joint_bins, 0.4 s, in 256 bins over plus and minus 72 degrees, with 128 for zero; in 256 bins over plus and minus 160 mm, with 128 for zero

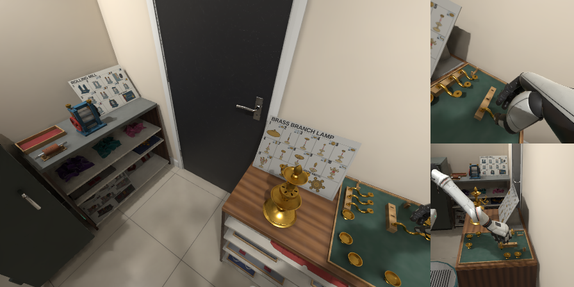R joints 35 44 82 42 44 -82, 715 -294 875, 3 20 -98, 100 -1 3, 18, tips 21 47 176, 33 86 178, 9 86 178, -14 57 93, -31 56 85. Torso joints 517. Base. Camera 13 199 1591, 63 40 -66, 53 -85 0

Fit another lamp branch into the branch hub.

128 133 128 134 125 123 34 128 128 128 128 128 128 128 128 128 128 128 128 128 128 128 128 128 128 128
